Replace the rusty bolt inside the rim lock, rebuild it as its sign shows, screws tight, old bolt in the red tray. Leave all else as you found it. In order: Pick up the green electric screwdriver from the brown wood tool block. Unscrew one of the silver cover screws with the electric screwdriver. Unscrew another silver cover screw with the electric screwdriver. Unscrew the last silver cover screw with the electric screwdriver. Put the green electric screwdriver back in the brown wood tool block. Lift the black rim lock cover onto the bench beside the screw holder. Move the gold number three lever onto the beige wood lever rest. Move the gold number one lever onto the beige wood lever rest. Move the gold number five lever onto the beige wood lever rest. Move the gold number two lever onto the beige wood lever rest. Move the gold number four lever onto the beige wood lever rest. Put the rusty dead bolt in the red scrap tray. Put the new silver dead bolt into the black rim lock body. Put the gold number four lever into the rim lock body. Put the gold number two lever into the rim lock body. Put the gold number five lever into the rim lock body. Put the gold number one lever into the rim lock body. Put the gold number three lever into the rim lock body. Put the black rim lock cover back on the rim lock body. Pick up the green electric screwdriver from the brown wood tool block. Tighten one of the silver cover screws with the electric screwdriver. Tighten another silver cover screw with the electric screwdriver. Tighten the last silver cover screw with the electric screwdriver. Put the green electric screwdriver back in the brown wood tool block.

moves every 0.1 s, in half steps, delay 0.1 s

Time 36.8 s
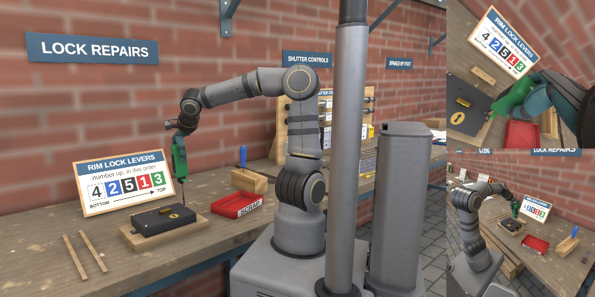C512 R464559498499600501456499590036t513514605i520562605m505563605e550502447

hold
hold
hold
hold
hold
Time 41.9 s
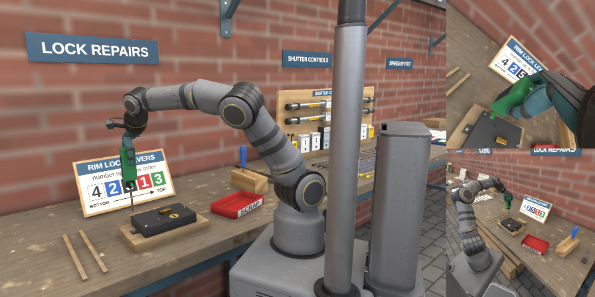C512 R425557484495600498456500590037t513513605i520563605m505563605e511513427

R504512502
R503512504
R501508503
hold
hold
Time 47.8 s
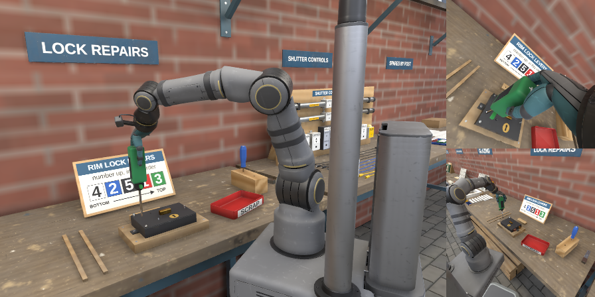C512 R438554468495600497456501590037t513513605i519563605m506563605e529505423

hold
hold
hold
hold
hold
hold
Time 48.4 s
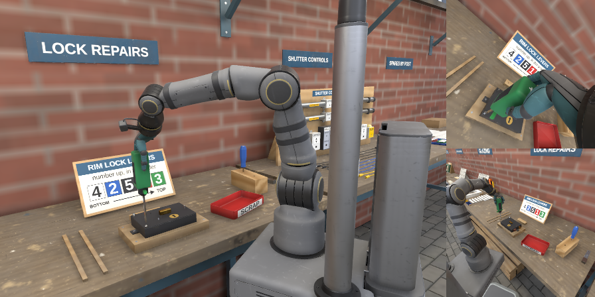C512 R441556464496600496456502590037t513513605i519562605m506563605e533503425

R501496503
hold
hold
R499504502
R498512504
R498518504
R498518504
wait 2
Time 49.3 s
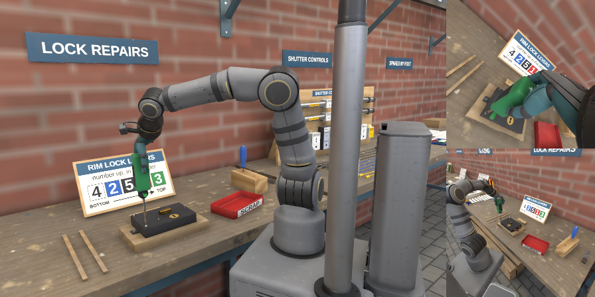C512 R440559465496600496456502590037t513513605i519562605m506563605e532504424

hold
Rt501522495i500490498m499490497
R501502503t502532491i499485497m499485495
R501506503t502535489i499484496m499483494
R501508503i498483496
R500510500
hold
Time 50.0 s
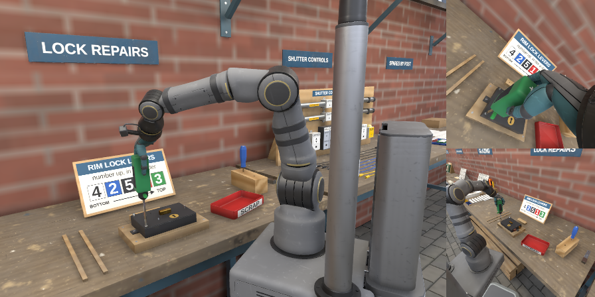C512 R440560465496600496456502590036t513514605i519562605m505563605e532504424

hold
hold
hold
hold
hold
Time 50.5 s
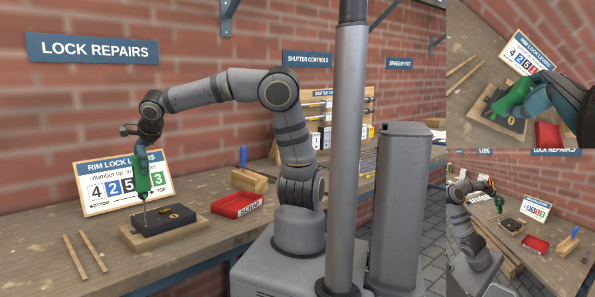C512 R440560464495600496456502590036t513514605i519562605m505563605e532504424

hold
hold
hold
R501508503
hold
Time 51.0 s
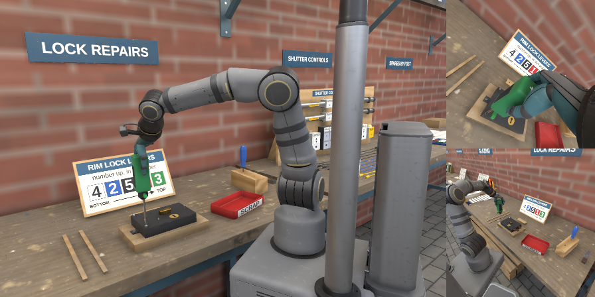C512 R440559464495600496456502590036t513514605i519562605m505563605e532504424

R501510503
hold
R499510502
hold
hold
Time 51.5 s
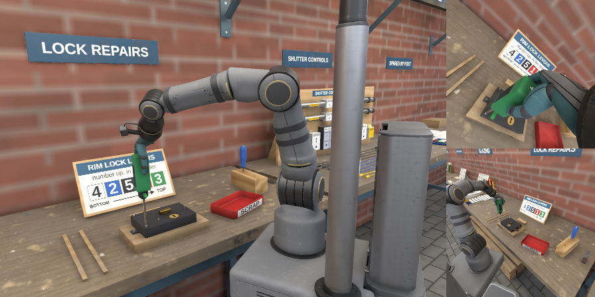C512 R440559465495600496456502590036t513514605i519562605m505563605e532504424

R499510502
hold
R499510502
hold
R499510502
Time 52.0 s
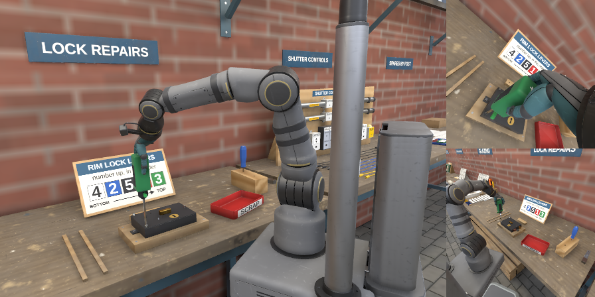C512 R440559465495600496456502590036t513514605i519562605m505563605e532504424

hold
hold
R501508503
hold
R499510502
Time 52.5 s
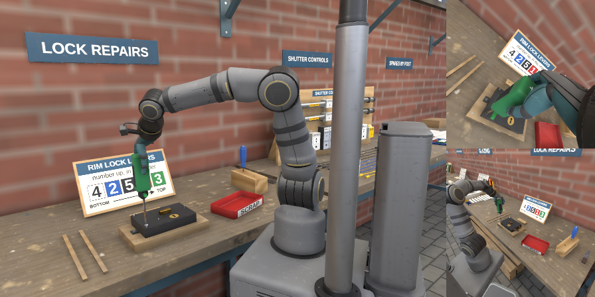C512 R440559465495600496456502590036t513514605i519562605m505563605e532504424

R499510502
hold
hold
hold
hold
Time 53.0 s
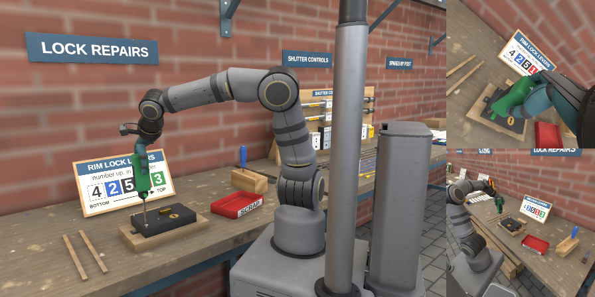C512 R440559465495600496456502590036t513514605i519562605m505563605e532504424

hold
hold
R499490502
R499484502
R499482502
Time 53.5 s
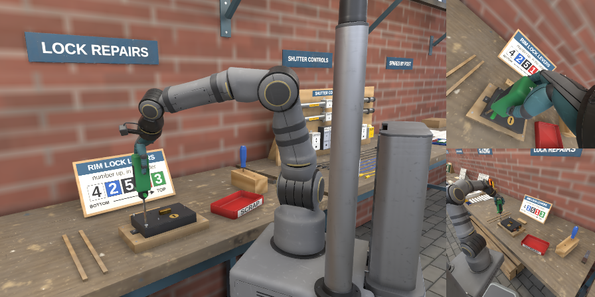C512 R440559465496600496456502590036t513514605i519562606m505563605e532504424

R504486505
R516486520
R529484538
R539478550e541484563
R539476550e547486589
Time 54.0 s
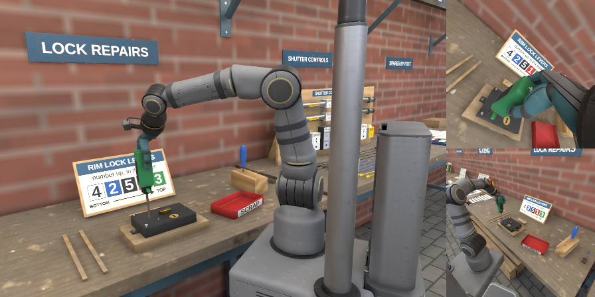C512 R443556468496600496456502590036t513514605i519562606m505563605e534503426

R528482536
hold
R505496507
hold
hold
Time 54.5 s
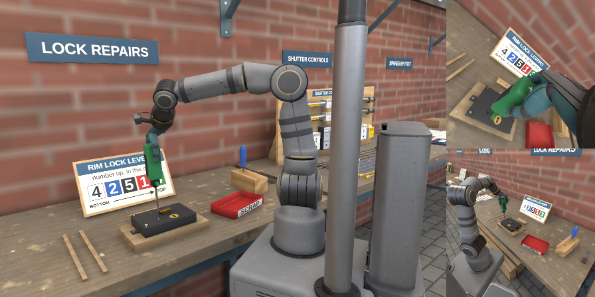C512 R447553473496600496455502590036t513514605i519562606m505563605e541501440

hold
R501476503t501530491i500486496m500485495
R500458500t500526493i500487497m500487496
R500458500t500524494i500489497m500488496
Rt501522495i499490498m499489497
Rt502521495i499491498
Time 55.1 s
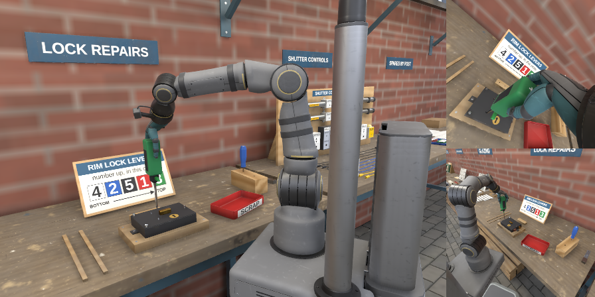C512 R447549473496600496456502590036t511514605i521562605m506563605e541501440

Rt502520496m499489497
R501498503t503519496i499492498
Rm499490497
Rt502519496 B500500496
Rt501518497i499492499 B500500485
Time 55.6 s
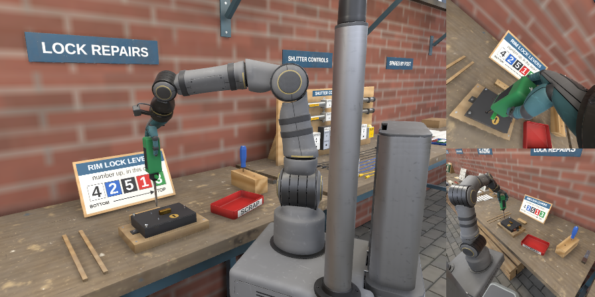C512 R447548473496600496456502590037t512513605i521562605m506563605e541501441

B500501469
B500502453
Rm500491497 B500502440
B500502431
B500502425
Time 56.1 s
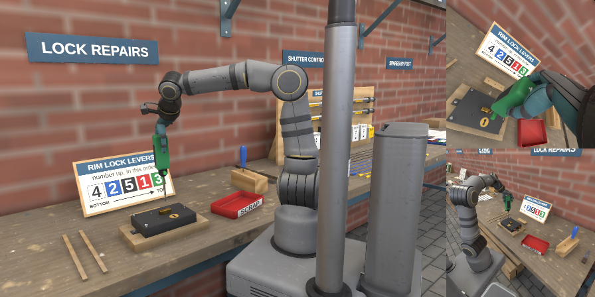C512 R453548486495600496466502594037t512513605i520562606m505563605e542501442

B500502424
B500502428
B500502436
Rt502518497 B500501447
B500501461
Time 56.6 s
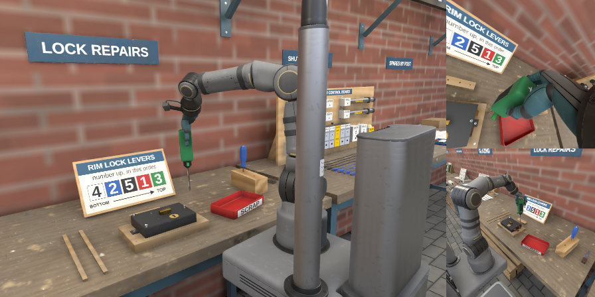C512 R470548510495600498491502600037t512513605i520562606m506563605e546501446

B500500477
hold
hold
hold
hold
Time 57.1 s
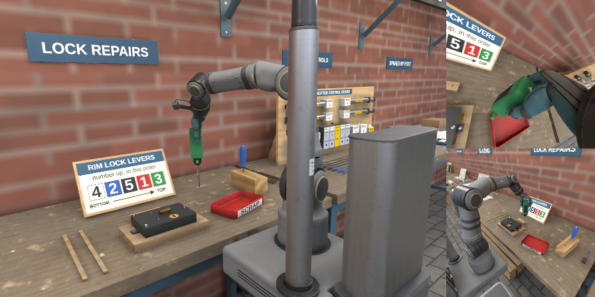C512 R477548517494600498499502600037t513513605i520562606m506563605e547501447

hold
R523498526
R547500552500502500500
R575502581500504500500
R588502597
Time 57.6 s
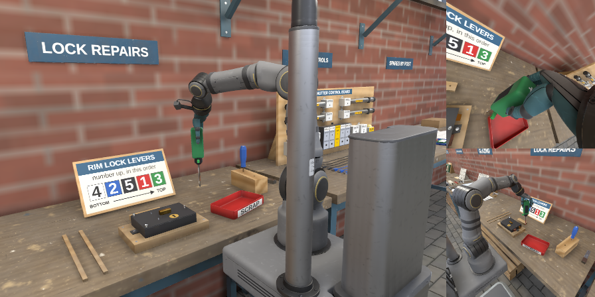C512 R479548520495600498499502600037t513513605i520562606m506563605e549501448

R595504606500504500500
R599504608502504501500
R599504608502504501500
R599504608502504501500
R598502609500504500500e545530568
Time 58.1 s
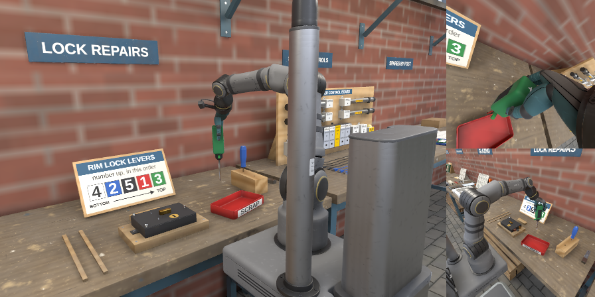C512 R498549540494600498501502600037t513513605i520562606m506563605e556503456

R598504609500504500500e544536571
R598504609500504500500e541540572
R599504608502506501500e534544568
R597506607e527548569
R594508603503504499500e520552568
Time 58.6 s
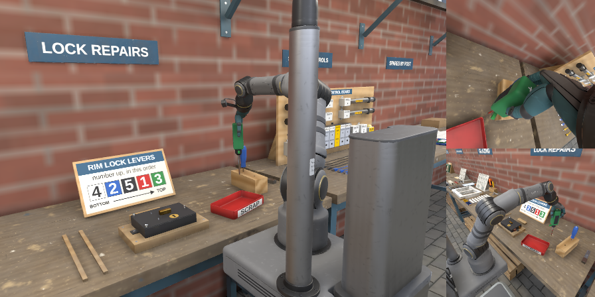C512 R519550563494600498504502600037t513513605i520562606m506563605e565510471

R583516590501504498500
R568522573
R542520545
R520512522
R503504506502500501500
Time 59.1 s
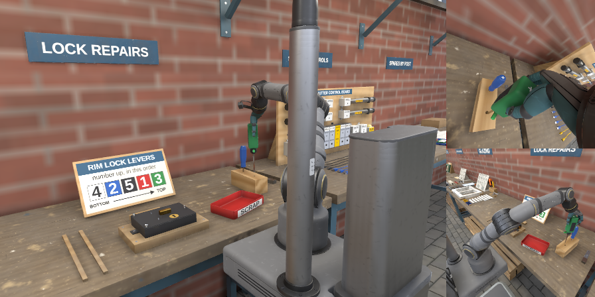C512 R535554581494600499507502600037t513513605i520562606m506563605e567520483

hold
R498498499
hold
hold
hold
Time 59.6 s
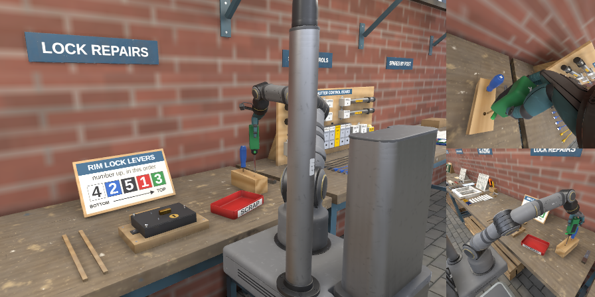C512 R536555582494600499507501600037t513513605i520562606m506563605e568520483

hold
R499496497
hold
hold
hold
R500508500501500503500
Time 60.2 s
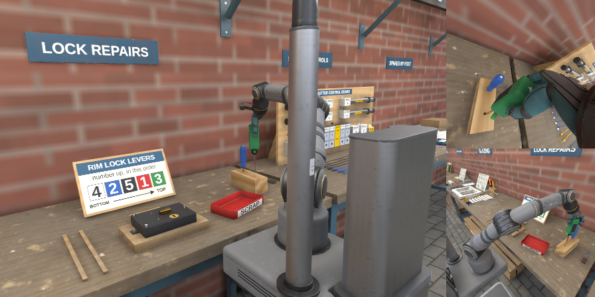C512 R536555581494600499507501600037t513513605i520562606m506563605e568520483

R498518499500500504500
R501526498
R501526498500500504500
R500532500
R500542500
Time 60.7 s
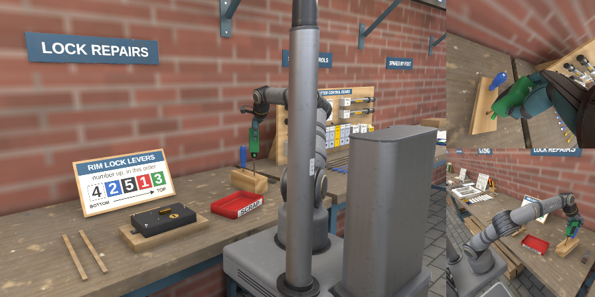C512 R535559581491600499507501600037t513513605i520562606m506563605e569520483

R500554500
R500562500
R498562499e511510506
R498556499
R500536500
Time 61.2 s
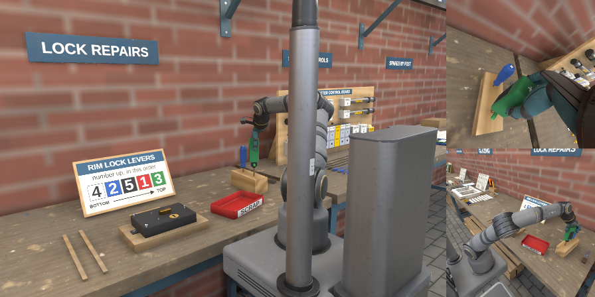C512 R535571581491600499507501600037t513513605i520562606m506563605e571521483

hold
R500502500
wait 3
R500502500t502514498i499494499m500494499
Rt501505500i500498500m500498500
Rt500499500i500501500m500501500
Rt500499500i500501500m500501500
Rt500499500i500502500m500502500
R500500500t500498500i500503500m500502500
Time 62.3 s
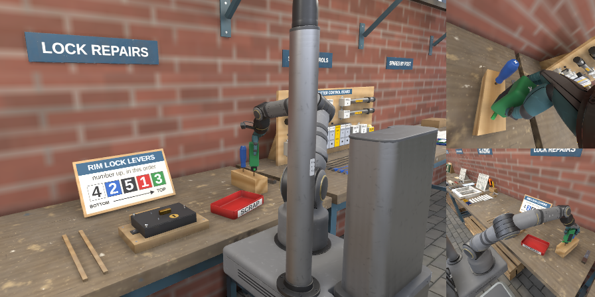C512 R535574581491600500507501600041t513511605i520564606m506564605e572522483

Rt500495500i500507500m500506500
Rt500491500i500511500m500511500
Ri500510500
hold
Rm500503500
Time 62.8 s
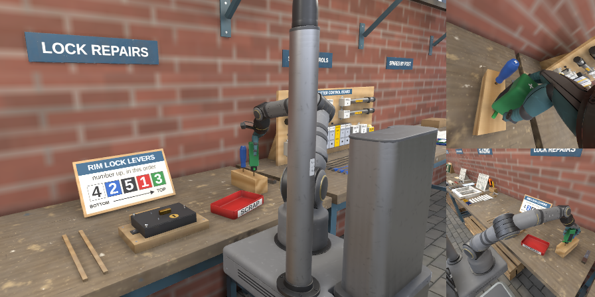C512 R535574581491600499507501600060t513503605i520576606m506575605e572522483

R502500501500500509500t499499499
R504502500501500519500t499498499i500503499m500503500
R507506499503498533500
R510506499503498540500t500497500i500503500m500503500
R510506499503498545500t500497500
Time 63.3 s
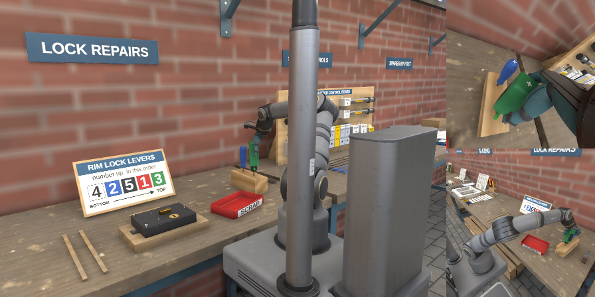C512 R536575581479598500506501600066t513500604i520579605m506579605e575523482

R512506499503498545500t500498500
R510506499502498547500t500497500i500502500m500503500
R510508499502498547500
R510506499502498547500t500497500i500503500m500504500
R509508500503498545500
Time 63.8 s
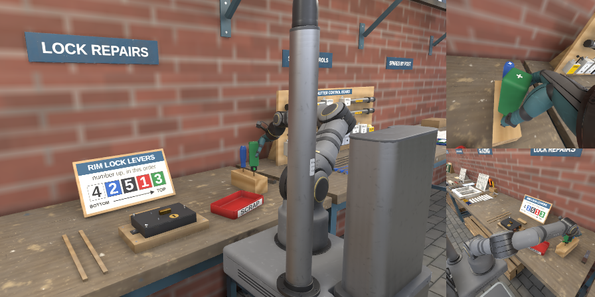C512 R537576581449586501505501600074t512496604i520582605m506583605e587529480

R507506499502498538500t500498500i500502500
R506504501503498529500
R504502500502498517500
hold
hold
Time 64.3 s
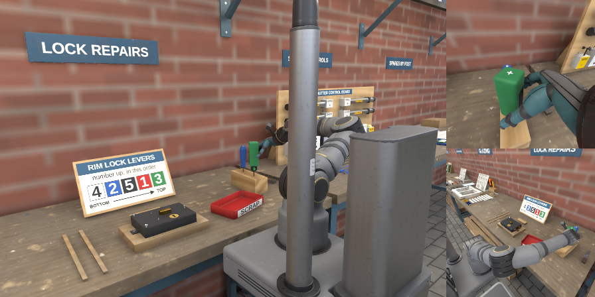C512 R538577581431573502503500600079t512493604i521585605m506585605e596539479

hold
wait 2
R503506499509500505500i499501500m499501500
R505514498516498509500t500499500m499502500
R511524497526498514500e543562482
R514530499532496517500i500501500
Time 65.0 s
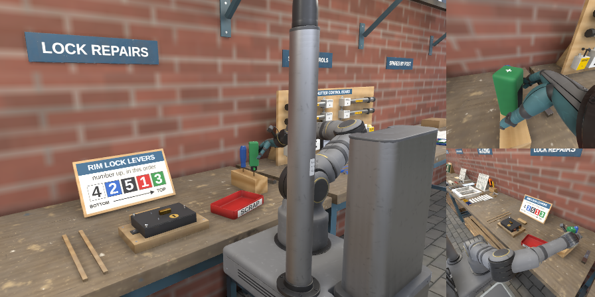C512 R539578580429570505502495600081t512492604i520586605m505586605e598542478

R515532497538496518500
R513532498538496518500
R501534498536498517500
R487536500528498515500t500501500i500499500m500499500
R470536500519498510500t500505501m500498500
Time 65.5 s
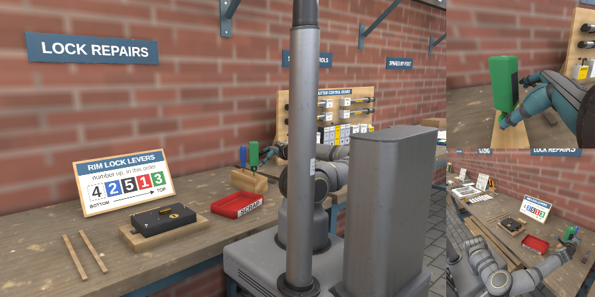C512 R541584580421557520502470595081t512492604i520586605m505586605e607562474

R463532501t500501501i500501500m500499500
R468520501i501504499
Ri501503499
Ri501503499
Rt500501500m500497500
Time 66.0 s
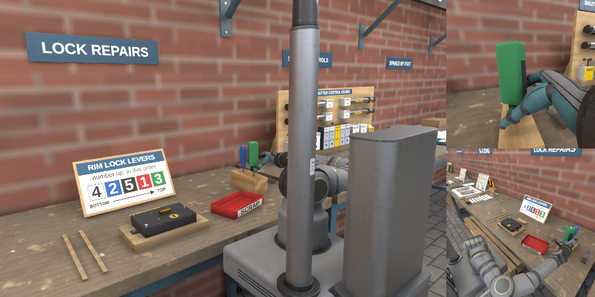C512 R535589581418553523503464593080t512494604i520586605m505585605e606571475

Rt500507500i500501500m500492500
Rt500511500m500488500
Rm500488500
Rm500488500
Rt500496502i500498501m500501500
